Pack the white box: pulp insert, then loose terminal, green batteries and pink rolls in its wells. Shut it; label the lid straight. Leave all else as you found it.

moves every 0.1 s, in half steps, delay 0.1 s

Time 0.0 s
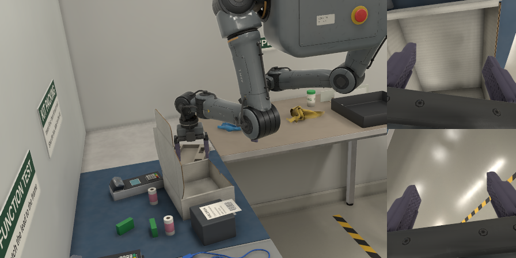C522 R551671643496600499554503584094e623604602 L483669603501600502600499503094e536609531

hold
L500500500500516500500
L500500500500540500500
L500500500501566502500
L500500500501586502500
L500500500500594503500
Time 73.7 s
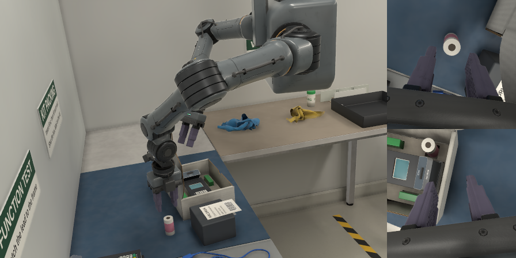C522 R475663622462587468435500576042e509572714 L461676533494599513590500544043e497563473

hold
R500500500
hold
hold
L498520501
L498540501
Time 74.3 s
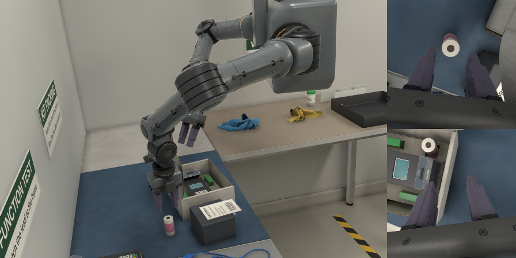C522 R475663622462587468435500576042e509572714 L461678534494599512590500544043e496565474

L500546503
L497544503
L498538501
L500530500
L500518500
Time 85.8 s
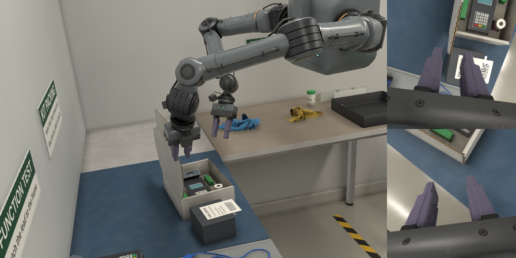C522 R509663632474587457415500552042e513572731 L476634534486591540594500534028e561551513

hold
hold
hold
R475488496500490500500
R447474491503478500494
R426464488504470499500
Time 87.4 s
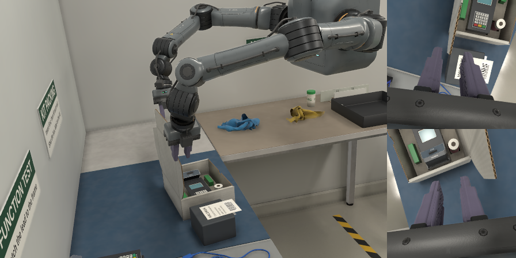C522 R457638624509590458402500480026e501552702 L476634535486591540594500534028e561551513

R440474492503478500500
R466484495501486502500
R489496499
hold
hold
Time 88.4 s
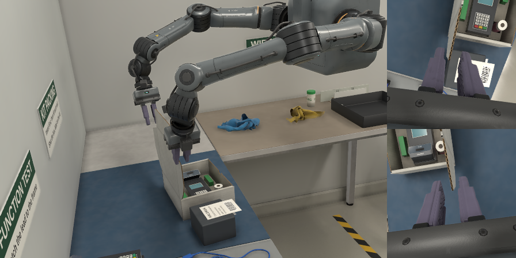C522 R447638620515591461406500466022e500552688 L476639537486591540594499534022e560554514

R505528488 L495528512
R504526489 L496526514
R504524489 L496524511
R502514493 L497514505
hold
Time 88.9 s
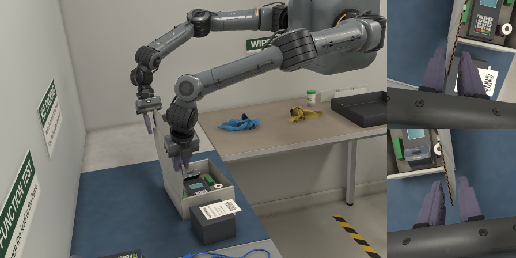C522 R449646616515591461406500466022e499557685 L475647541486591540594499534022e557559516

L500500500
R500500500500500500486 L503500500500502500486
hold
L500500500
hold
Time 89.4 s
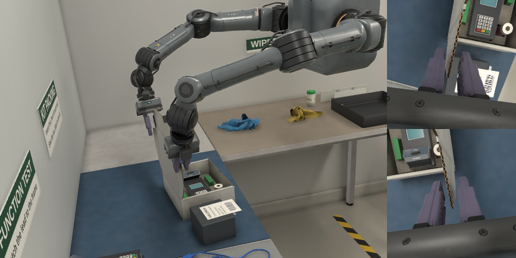C522 R448647616514591461406500466020e499557685 L475647541486591540594500533019e557558516

hold
hold
R500500500500500500497
hold
hold
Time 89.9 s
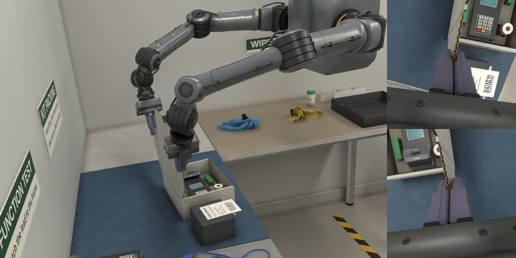C522 R448647616514591461406500466006e499557685 L475647541486591540594500533006e557558516

hold
R504500502500512500500 L504500502500488500500
R510500502500524500500 L508500503500476500500
R514500504500530500500 L511500506500468500500
R515500502497534500500 L512500508500466500500
R514500501497538500500 L514500509500464500500
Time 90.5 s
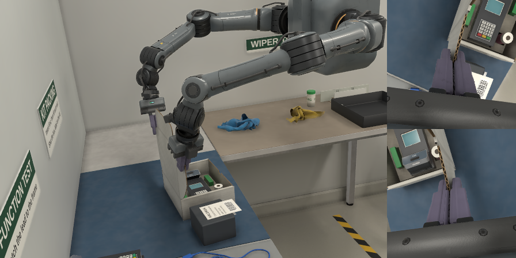C522 R451647617507591459401500484006e499558692 L476647542479591536586500551006e562559511

R516500500500538500500 L512500511500464500500
R514500498500538500500 L511500512501464502500
R514500495500536500500 L509500513501464502500
R516500494500536500500 L508500515500464500500
R515498492500536500500 L508500515500464500500
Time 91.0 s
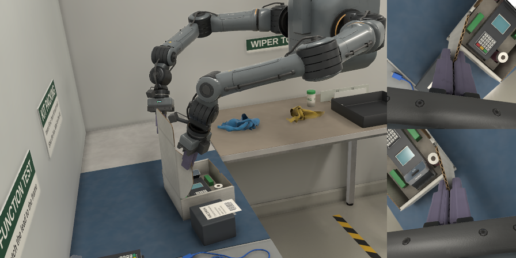C522 R455647617489591459403499524006e501561705 L480647544467591525561500579006e571562503

R515498492499536498500 L506500516501464502500
R515500490500536497500 L505500517501464502500
R515500490502536499500e498496491 L505500517500464500500
R515500490500534500500 L503500519500464500500
R514500488500534500500 L502500517500464500500
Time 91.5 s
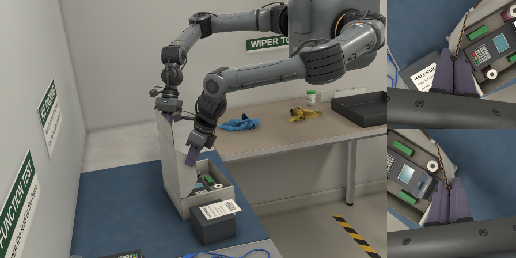C522 R458647616477591464415500553006e502562706 L482647548460591513533500595006e572564502

R514500488500536500500 L502500517500464500500
R512500487500536500500 L500500518500464500500
R512500487500536500500 L499500517500464500500
R512500487500536500500 L500502518500464500500
R512502487500536500500 L500502518500464503500
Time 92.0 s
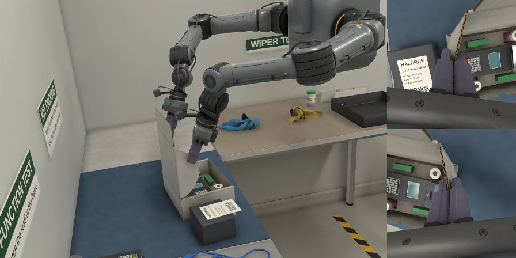C522 R461647613466590474439500579006e501563701 L482646552458591499498500600006e567565506

R515502487500536503500 L502504520498464504500
R518504490500534506500 L507508520498466507500
R526510493495532510500 L514512522498468513500
R534516496493530514500 L525518523496472517500e485510519
R541524504492520521500e499518487 L535528522494480524500e495520507
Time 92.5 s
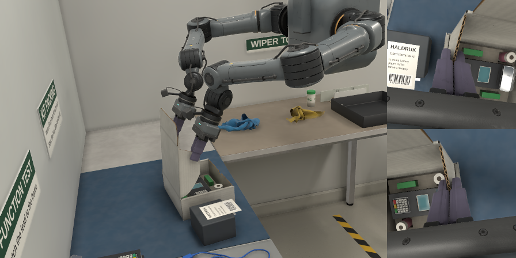C522 R467648610452586485471501596005e499567692 L486648557452586482464499593006e561568513

R546532510488510529500e501524502 L543536518492490531500e509534495
R549542513487504530500 L546544518491498532500e513540494
R547548514488500529500 L544548517491500532500e512540495
R539552514490498531500 L537552515489502533500e504528502
R533556511491498532504 L533554513488502532500e482506519
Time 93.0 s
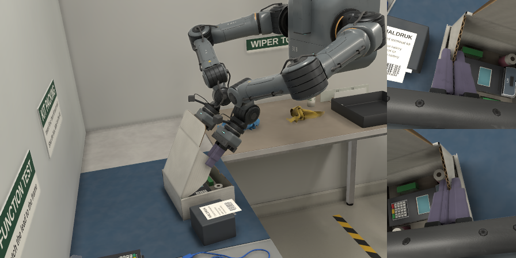C522 R480658614427565478475505597003e501575693 L497659562429565474461495592006e563577512

R531560508490496531500 L532558509488502532500
R526562509493496528500 L525560504487504530500
R517558507496496522500 L518554500488502526500
R510546505495496518500 L508542501491502524500
R501526502496498511500 L501522502
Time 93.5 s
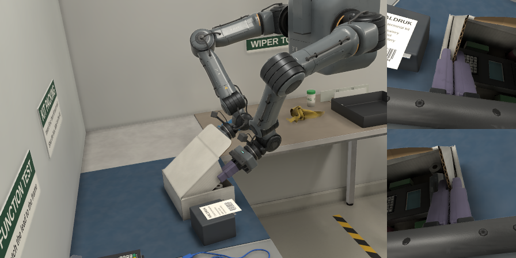C522 R486671616414542472472506596006e501576675 L504672564415543470464494593006e552576526

L497506500498500504500
L496500498
hold
R497502500502498499510
R500502500
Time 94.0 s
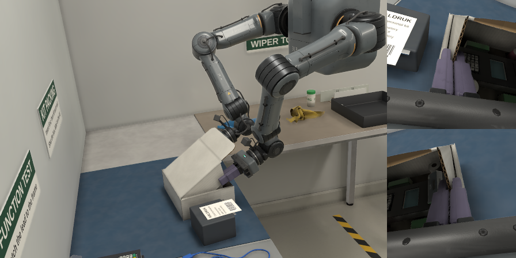C522 R486673616412538471471506596006e502578669 L504674564413539469464493593006e549578532

R503500500
hold
hold
R503498500 L500500500
R522488507
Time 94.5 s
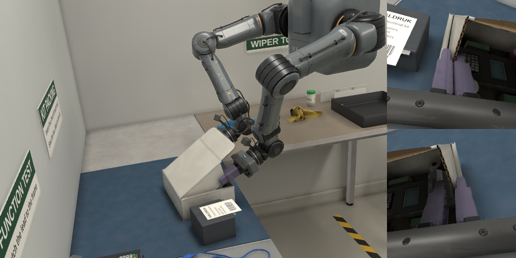C522 R487673616413539471471506595016e502577669 L504674564413539469464494593006e549578532

R543480515
R546484516502500493500 L498502501
R535488512502500485500
R519496510502502475500
R512502508501502467500
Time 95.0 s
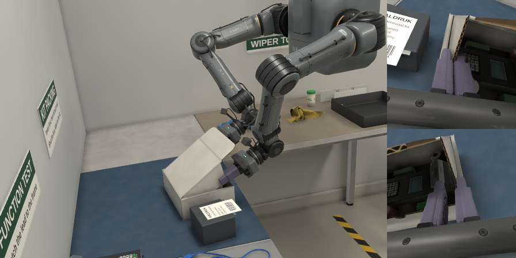C522 R497670620418549472472508596016e501579681 L504674564413539469464494593006e549578532

R509502508496502466500
R509498508491504465500
R506494510487504467500
R503490516484504469519e498450549
R498480525481504469500e506446577
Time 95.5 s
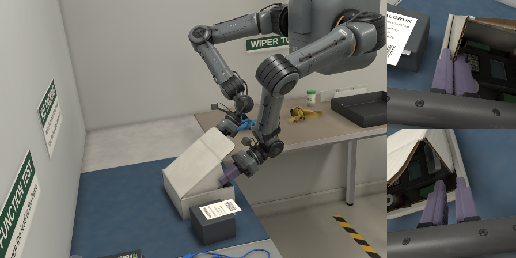C522 R499669622436570468481525595016e501572699 L504674564413539469464494593006e549578532

R495472537479502470524e526460611
R491472532476500473500e540484624
R490476522473500473500e552506619
R489480512475500474500e553518600
R491484508475498474500e553522581
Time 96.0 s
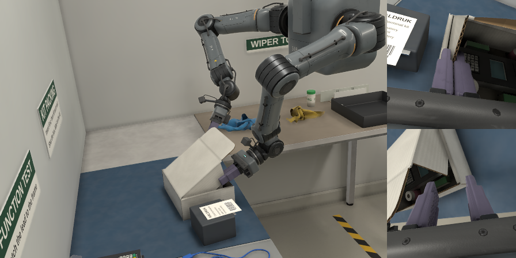C522 R497662629454576454491547588040e509568724 L504674564413539469464494593006e549578532

R494488505473498476500
R495490504473498476500
R497492500473496476500
R499490498473496476500
R500490497473496476500
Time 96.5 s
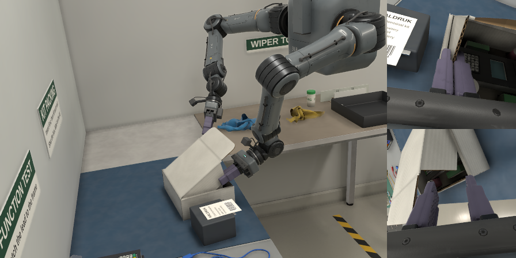C522 R496659630473571435503568573040e519570740 L504674564413539469464494593006e549578532

R500492497473494476500
R502492496475492477500
R502490496473492478500
R502490496472492477500
R503490497473492476500e496510493
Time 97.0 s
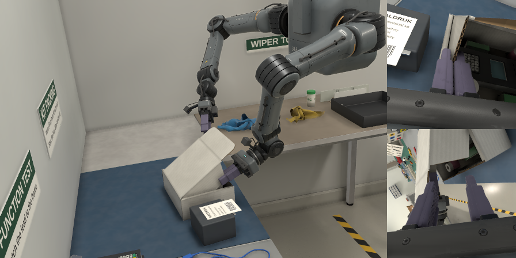C522 R496656629494553415518584551040e523573744 L504674564413539469464494593006e549578532

R503490497475490477500
R500488497475490477500
R500490497476490476500
R502490496475488477500
R503488497475488477500
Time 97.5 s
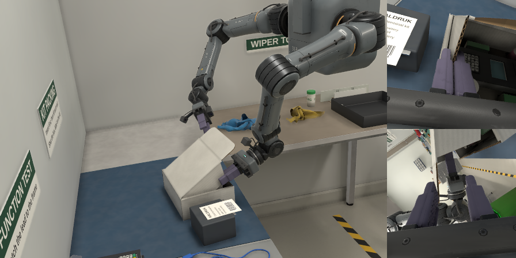C522 R497654628511533406532588535040e522576741 L504674564413539469464494593006e549578532

R502488499475486477500
R502486499476486476500
R500486497477486477500
R499486498481486482500
R497488497484488485500
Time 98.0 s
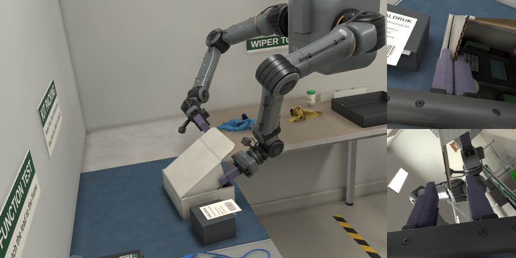C522 R497650627528507404548586520040e520586736 L504674564413539469464494593006e549578532

R499492498
R500498500
hold
hold
R504498483500500500491
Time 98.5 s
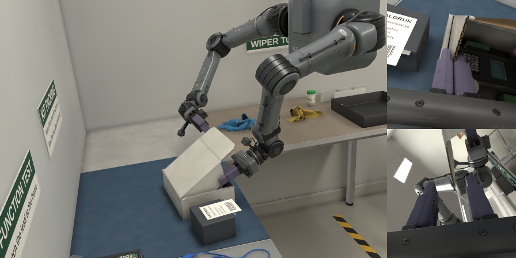C522 R497649627532500405551584518040e520590733 L504674564413539469464494593006e549578532

R511498467499500498490
R511500461
R511502467
R510500469
R509498474
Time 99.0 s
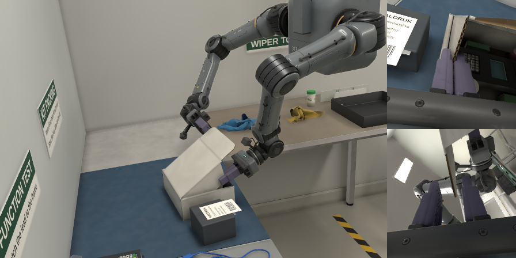C522 R499648618532499405552584517030e519592730 L504674564413539469464494593006e549578532

R505498485
R502500496
hold
R498500501500500500478
hold
R500500500
hold
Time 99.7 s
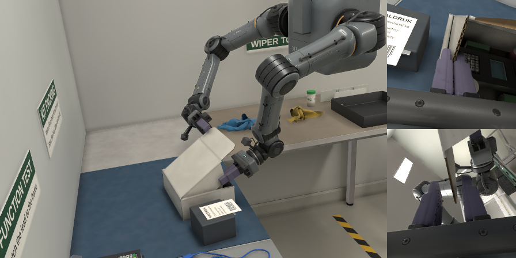C522 R500648616532499405552584517030e518592728 L504674564413539469464494593006e549578532

hold
hold
R498500501500500503500 L498500501500500500510
R501504502498500510500 L501498502
R501506502493500519500 L505498503
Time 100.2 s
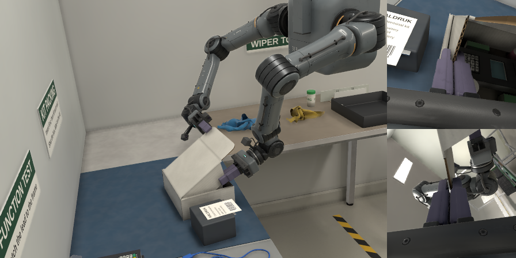C522 R501648616532500405550585517006e518592728 L504674564413539469464494593006e550578532

R504510502490500528500e493498492
R507512502491500532500 L507498505
R507512502489500533500 L524488509
R505514503488500532500 L545480508
R507516502489500533497 L553482491
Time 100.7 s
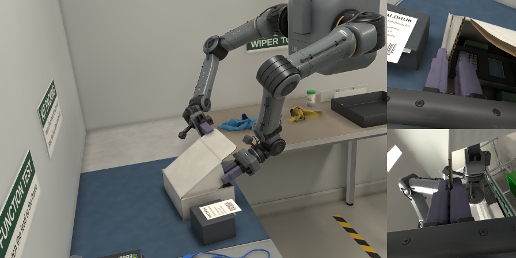C522 R502651616532500405527596509007e517592727 L507672565413539469464494593016e550578530

R504516502489500533500 L547484466503498500500e514486474
R503512500489500533500 L533478450510490499500e526484453
R501514502489500533507 L525470446519482497518e544488429
R500514500488500535500 L514466456524476497500e557486423
R503512500488500535500 L506466471526478499536e558492433
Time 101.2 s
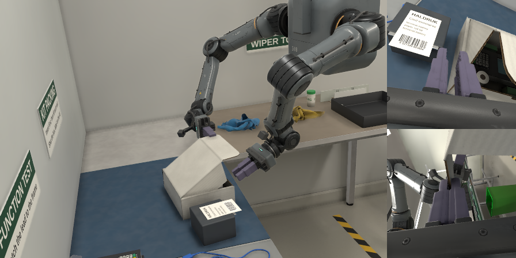C522 R503656616532500405494600498003e516594724 L519665555417544466455485588016e561575514

R503508500492500521500 L502478487516488500500e537498460
L500494497e512500489
hold
hold
hold
